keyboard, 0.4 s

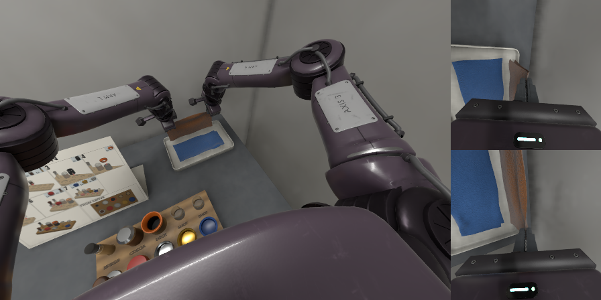R -85 509 609, -22 87 44, -41 -50 77, 2. L -270 509 514, -23 87 45, -40 -50 77, 2. Base. Camera 658, 0 81 58, 100 0 0

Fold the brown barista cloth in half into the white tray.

R> d2 f3 s4 x2 L> d1 f4 s3 x2
